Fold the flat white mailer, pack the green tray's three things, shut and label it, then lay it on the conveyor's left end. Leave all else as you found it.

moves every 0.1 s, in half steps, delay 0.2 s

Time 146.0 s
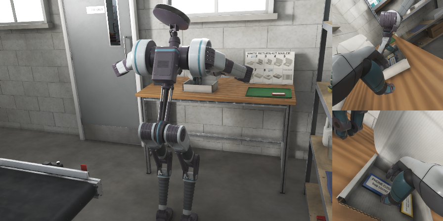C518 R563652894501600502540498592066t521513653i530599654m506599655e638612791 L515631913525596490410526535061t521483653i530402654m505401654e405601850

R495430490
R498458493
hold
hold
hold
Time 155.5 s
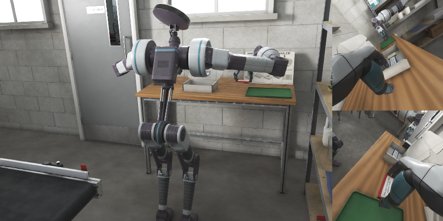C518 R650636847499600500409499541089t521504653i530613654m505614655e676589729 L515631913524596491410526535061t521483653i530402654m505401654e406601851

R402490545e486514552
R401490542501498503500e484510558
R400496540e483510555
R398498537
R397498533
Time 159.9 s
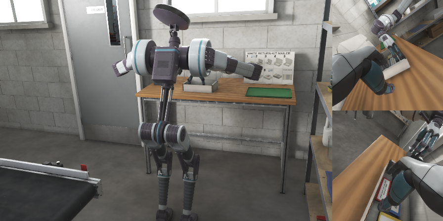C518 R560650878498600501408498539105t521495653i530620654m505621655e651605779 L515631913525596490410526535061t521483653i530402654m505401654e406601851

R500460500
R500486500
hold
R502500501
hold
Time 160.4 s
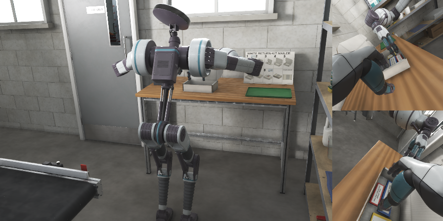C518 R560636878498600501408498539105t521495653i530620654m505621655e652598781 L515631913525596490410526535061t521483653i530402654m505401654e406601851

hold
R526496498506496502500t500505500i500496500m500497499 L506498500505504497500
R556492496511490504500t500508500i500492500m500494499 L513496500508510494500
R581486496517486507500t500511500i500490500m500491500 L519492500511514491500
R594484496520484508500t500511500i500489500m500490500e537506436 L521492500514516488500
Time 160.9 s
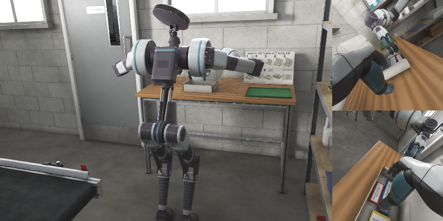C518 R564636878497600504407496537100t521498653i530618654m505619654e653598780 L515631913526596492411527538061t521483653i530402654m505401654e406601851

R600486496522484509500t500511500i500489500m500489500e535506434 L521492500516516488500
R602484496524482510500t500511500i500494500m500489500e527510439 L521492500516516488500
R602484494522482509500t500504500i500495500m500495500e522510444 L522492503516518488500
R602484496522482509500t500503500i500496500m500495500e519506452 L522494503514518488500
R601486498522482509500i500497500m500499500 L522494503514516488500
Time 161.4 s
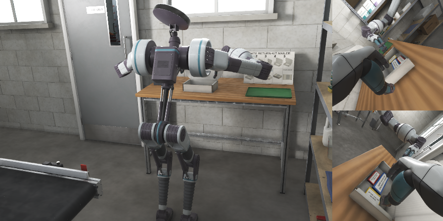C518 R590631878486596523404482519068t521514653i530603654m505603654e662601763 L522628914535594501421529555061t521483653i530402654m505401654e409603852

R597488499522482509500t501511500i500492500m500496500 L522494505515516486500
R581488509523482507500t500501500i500499500m500498500 L522492511516518484500
R565492518523482507500t500506500i500495500m500497500 L519494521514518481500
R542494532524482510500t500496500i500503500m501500500 L519496533511518478500
R527496542524480510500t500497500i500502500e480512538 L518498543510520476500
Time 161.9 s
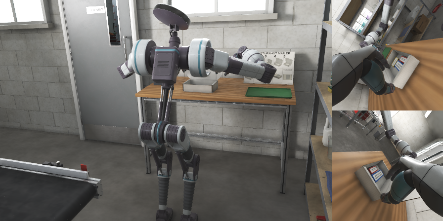C518 R616626880471586542405470495058t522520653i530597654m506599654e665605754 L529626917550586508438530573061t521483653i530402654m505401654e417607854

R519496548525480508500m500501500 L521498546510520474500
R519496546523482507500 L520496544510518476500e557496518
R514498536519486506500 L515496534510514482500
R509496526513490504500 L511494524508510488500
R503498511508494502500 L507498513504504493500
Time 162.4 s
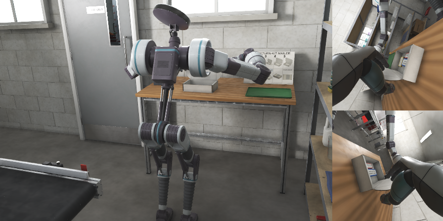C518 R621625890456573552410466473062t521517653i530599654m506600654e659608764 L534625927568573504458535584061t521483653i530402654m505401654e429608858

hold
L498500499
hold
hold
hold
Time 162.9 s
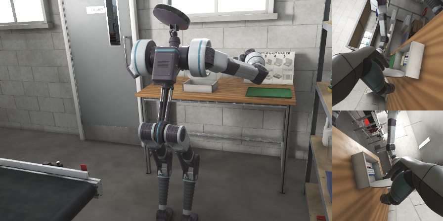C518 R622624893453569554412465468062t521517653i530599654m506600654e657609768 L535624929572570504462534586061t521483653i530402654m505401654e435607859

R474500511500506500500 L524500491500496500500
R448500519500510500500 L546500479500490500500
R436500524500512500500e496508501 L557500472500488500500
R442498524500514500500 L554498475500486500500
R457498516500522500500 L540498481500478500500
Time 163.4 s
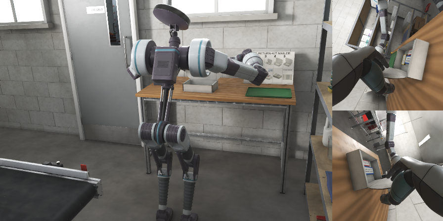C518 R615624896456570556410466472062t521517653i530599654m506600654e656611768 L542624927571570507458534584061t521483653i530402654m505401654e434609858

R475502505500530500500 L521502488500470500500e452518481
R487498496502536501500 L508498488501466498500e436516476
R488496492502536501500 L502496486501464498500
R487496489502536501500t500502500 L501496484499462497500t501499501
R487496489502538501500m500499500e527486446 L501498484499462497500
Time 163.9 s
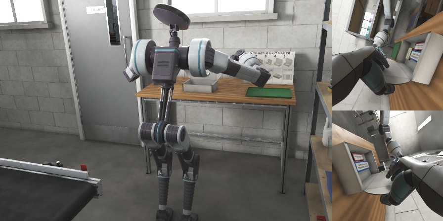C518 R607624899472571565406466496064t521515653i530599654m506600654e659612761 L549624923567570525438533571063t521484653i530401654m506401654e426614854

R487498489502538501500e528476452 L501498484501464498500t502498501m500500501
R487496489502538501500t502503500e525470460 L502498482500464500500
R482496490502536501500e522466469 L504498480500462500500
R480496492502536501500m499499500 L508498482501464498500t503497500
R478498495500534500500m499500501 L512498481501466498500
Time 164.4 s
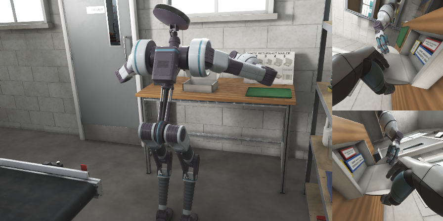C518 R604623897496570571410467528063t520516653i530599654m507599654e666608749 L549623920554571545418533546064t520484654i530401654m506400655e411614848

R475498499500530500500t502502501 L514498481500468500500
R468498502502528501500m499502501e477550512 L521498479502472501500
R460498506502528501500e461576523 L531500474503474499500m499499500
R472498504500520500500t503504500 L526498479501482498500m499498500
R499500496500502500500m499502501 L497498495500498500500t502496500e491490501
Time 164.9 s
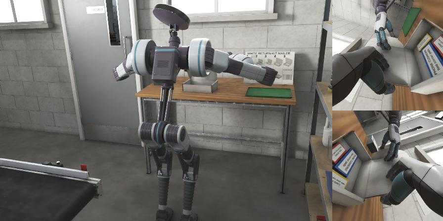C518 R598623896516570570421466552063t520515654i530599654m506598655e666608747 L553623915539570560408533521063t521485654i530401654m506402655e405610847

R521502488500486500500m500503500 L477500507500514500500e472466502
R531502489500476500500t503505499m500502500 L471500514500524500500e475474499
R532502493500472500500e523456480 L474502517498530499500t502496499e490492497
R533502496499470502500m500499500e511480487 L476500522498532499500t501497499m501500500
R532504498499470502500e500506494 L479502521498532499500
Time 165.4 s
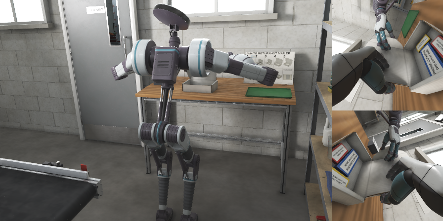C518 R600623894511570571417467546061t523518653i530599654m505601655e667608746 L550623915544570557410534528062t523483654i530401654m505400655e403608847

R533486489496468501500t500500501e496510501 L470484516497532501500t499500500
R534464477494466500500t499497500e499498504 L460464508496534505500t498502501
R536438465492466500500t498497500 L451438503494534506500t498503501
R538428459485466500500 L446428500491534510500t499502500
R538432478484466499500 L458432512491534514500
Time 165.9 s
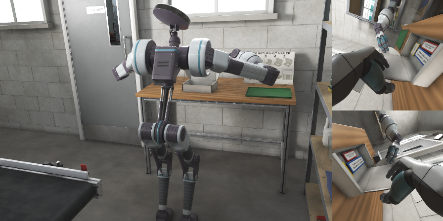C518 R608618890490572569408467520060t523519653i530599654m505600655e668606744 L542618918557572540422533553061t522482653i530401654m506400655e405608847

R537448508484466499500 L480448531491534514500e563450547
R536462532482466497500 L500464548489534513500
R535468542482466497500 L508468555489534515500
R529468542484466497500 L512470550491534516500
R522468536484466497500e455444610 L513468538493532515500e616424545
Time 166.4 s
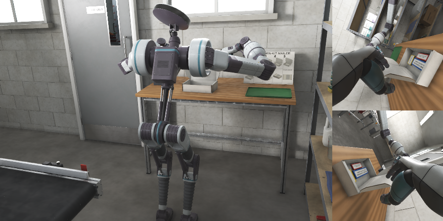C518 R617603889471580553405469494062t522517653i530599654m505600655e665599757 L535603924559579515439531573062t522483653i530401654m506400655e417598857

R507470523485470495500 L513468519493528515500e597428532
R495472511487476496500 L511472504494524513500e576444518
R491484503492486498500 L508486496497516510500
R496492501497494497500
hold
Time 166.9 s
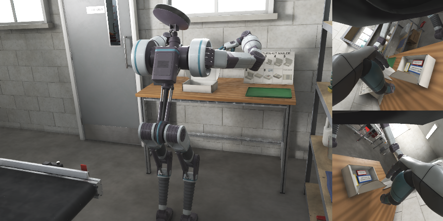C518 R619596895460585533409469473062t522517653i530599654m505600655e654588783 L538596929552585494458532585062t522483653i530401654m506400655e444582867

hold
R476502511500502500500 L523500495
R455502522500506500500 L545500491500498500500
R455502522500516500500 L545502489500488500500
R471498514500526500500 L531500489500476500500
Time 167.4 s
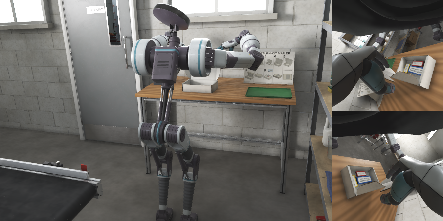C518 R615596896461586533409469473062t522517653i530599654m505600655e653587785 L541596928551586494458531585062t522483653i530401654m506400655e448580868

R480496502500532500500e528512456 L515496486500468500500
R487494494501536503500e536510444 L505494485501464498500
R491496489501538503500 L496496486501462498500
R491498489502538501500 L496498486499462497500e420516481
R491498489502538501500m501499499 L498498485499462497500
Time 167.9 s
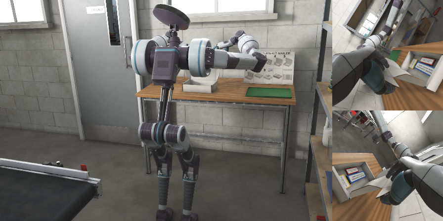C518 R609596899472587541405470499062t521517653i530599654m505600655e657590778 L547595926549587507437530572062t521483653i530401654m506400655e439585866

R489496488501538503500 L499498483501462498500
R485496489501538503500 L502498480501462498500
R482496490502538501500t501500501 L505496478501464498500m499501499
R477496493502538501500e520480462 L509498478501464498500m499501500
R473496498502536501500m499500501e517474472 L515498478499462497500
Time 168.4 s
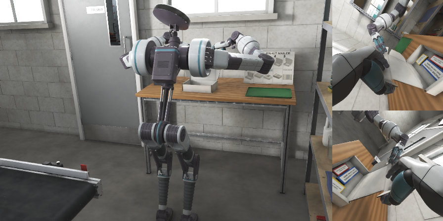C518 R606595896488587548410470532061t520517653i530599654m507599654e665590764 L548595922544587524416530545062t521483653i530401654m507401655e421587861

R464498501502532501500t502501500m499501501e507480490 L525498474499466497500
R461498505502526501500e501486503 L529498474501474498500m499499500
R486498498502508501500 L507498490501492498500t502499500m499499500
R518502489500490500500t502502500 L479502506501512498500e489506495
R535500488500474500500 L467502517500526500500m500499500e501510498
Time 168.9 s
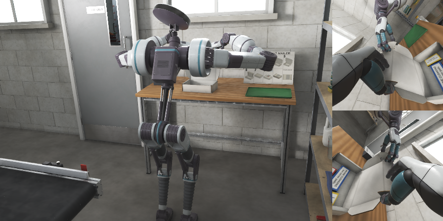C518 R599594896502586550422470555063t521516654i530599654m506599655e668585759 L552594916536586535407531521063t521484653i530401654m505401654e412584858

R536502492499466502500t501502500 L471502520500534500500e517514505
R535502496499464502500 L476502522498536499500
R532496498497468503500t499500500 L479496521496532501500m501500500
R525468493491482508500 L479470514489518503500t499500500
R518442489484498512500 L479442506480502504500
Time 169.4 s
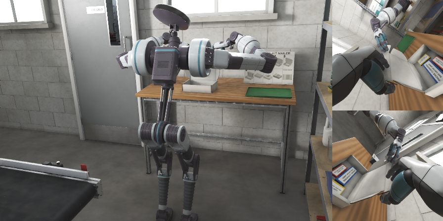C518 R607594894488586549411469533061t523517654i530599654m506599655e668588759 L545594920545586524416531544062t522483653i530401654m505401654e414587858

R514428488479510514500e500458513 L480426502475490507500e511452512
R512432495476516518500e500456513 L487434507470484508500e512452510
R518462516475520519500 L501464523468480507500
R522500538475520519500 L515500540468480507500
R526520552473520519500 L523520553468480507500
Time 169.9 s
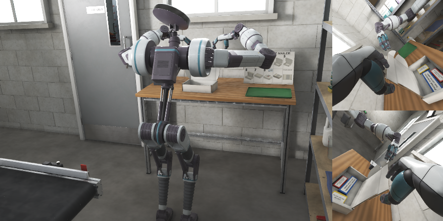C518 R611579891478591535417463542062t522517654i530599654m506599655e667581763 L541579922541591507413537533062t521483653i530401654m506401654e419579861

R525524554475520519500 L523522553470480508500
R523524547476520518500 L520524548471480506500
R520526538476520518500 L517526541471480506500e539494508
R512542521476522518500e495504509 L507546523472478508500
R504564501476522516500 L498564506472478508500
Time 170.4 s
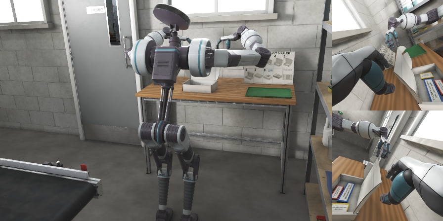C518 R617585903465592517434463566062t522517654i530599654m506599655e662580773 L546585934536592486407537505062t521483653i530401654m506401654e432576865

R500578487478520516500 L490578491471480506500
R495582482478520518500 L488580484471480506500
R496584480475520519500e510534468 L488584484471480506500e468536488
R496582480476520518500e510528468 L486582483471480506500e470532489
R497572482480518517500e508526473 L488572486474482504500e476530488
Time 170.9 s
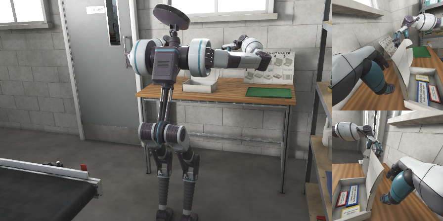C518 R616603902452588504455472584062t522517654i530599654m506599655e662587771 L545603933535588467407528477062t521483653i530401654m506401654e431583864

R496556486483512514500 L491558489480488504500
R500530492491506508500 L495530494489494503500
R501510498497502501500
L500500500
hold
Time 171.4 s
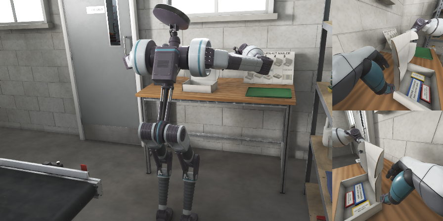C518 R615618898442581497468480593062t522517654i530599654m506599655e664593765 L543617930537582455410519462062t521483653i530401654m506401654e426590862

R496500501 L503500497
R475498500503502499500 L519500481503500499500
R451498502504502499500 L535500463
R433498500509500497500 L546498447508500496500
R425500498514500494500e504502493 L548498442515500492500e475506492
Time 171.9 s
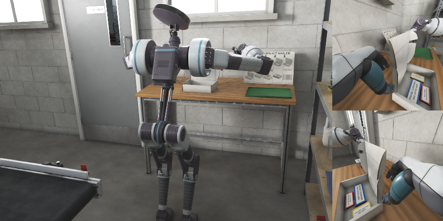C518 R612617898443582498468480593062t522517654i530599654m506599655e664593765 L545618927537582456410520462062t521483653i530401654m506401654e426590862

R429502486522500490500 L536502438522500490500
R439506473529500486500 L519506439529498486500t501498500
R454512465532500485500t502503499 L503510444533498483500t502498500
R468514461533500487500 L490514451533500483500t503497500
R477518459533500487500t503504500 L487520456532500485500
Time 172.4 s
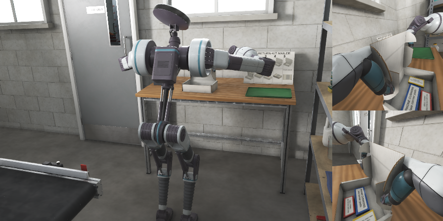C518 R595618895451586514465465587064t519514653i530599654m506599655e666594760 L555618912544586473412535467064t519485653i530401654m506401654e417593858

R481522460534500485500t503504500e516508442 L485524460532500485500t504496501
R482526463532500485500t503504500 L485526462532500485500
R482530465531500487500t503504500 L486530464532500485500e453530462
R483532467533500487500t503504500 L487534467532500485500t503496500e458536462
R486534471534502485500 L487536469532500485500e463544459
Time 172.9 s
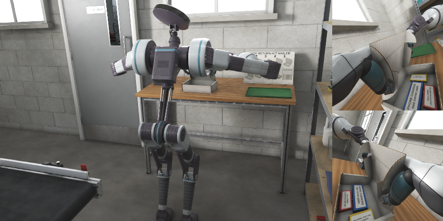C518 R590623886462583541459446573063t521516653i530599654m506599655e671597745 L551623902556583500418555482063t521484653i530401654m506401654e401600848

R492536470532502485500t503504501 L483536474530500484500e468554454
R499534470529500488500 L479534481528500486500e473560452
R509526478519498491500 L475526494520500490500e479548460
R520516483510498495500e507486477 L474518504510500495500t501498500e486534471
R525508487505500497500t500501500e503496476 L474510511505500497500
